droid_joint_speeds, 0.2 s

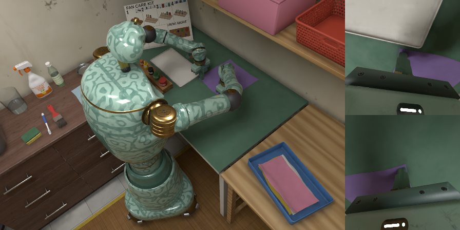R joints 85 14 -102 68 -120 82 -57, 549 -75 14, 1 3 -100, -100 0 -1, 0. L joints 87 23 -106 73 -115 77 -61, 553 140 14, 1 -4 -100, 100 0 1, 0. Torso joints 302. Base. Camera -168 -833 1237, 27 56 -79, 80 -59 -14

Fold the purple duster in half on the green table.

[0.02, 0.21, -0.04, 0.50, -0.12, 0.00, 0.31, 1.00, 0.02, 0.14, -0.04, 0.43, -0.14, -0.02, 0.33, 1.00, -0.001, 0.000, 0.000, 0.00]
